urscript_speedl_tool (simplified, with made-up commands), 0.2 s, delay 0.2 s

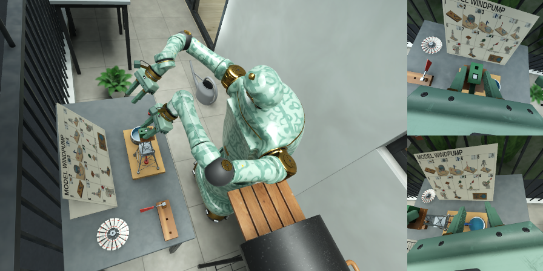R -147 826 684, -60 70 -40, -55 0 83, 43. L -69 831 518, -61 76 -21, -32 0 95, 39. Base. Camera 1144, 17 83 53, 98 -20 0

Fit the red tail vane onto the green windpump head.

right: speedl(in_tool([0.000, 0.000, 0.000, 0.00, 0.00, 0.00]), a=5)
right: rq_move(154)
left: speedl(in_tool([0.002, -0.004, -0.112, 0.00, 0.00, 0.00]), a=5)
left: rq_move(166)
set_base([0.000, 0.000, 0.00])
